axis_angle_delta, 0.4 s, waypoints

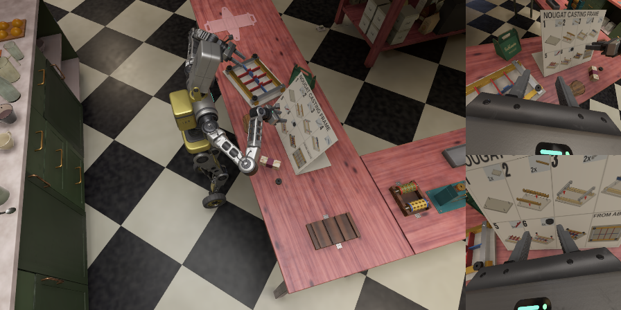R 461 -222 1176, 78 10 -61, 13 -99 0, 52. L 342 162 1283, 70 -49 -53, -57 -82 0, 52. Base. Camera -46 -1134 2547, 11 48 -87, 96 -28 -3

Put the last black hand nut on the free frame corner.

right position: -0.4 -2.9 -2.2; rotation: 0.00 -0.01 -1.00 6.5
left position: 0.0 0.0 0.0
base: 0.0 0.0 0.0
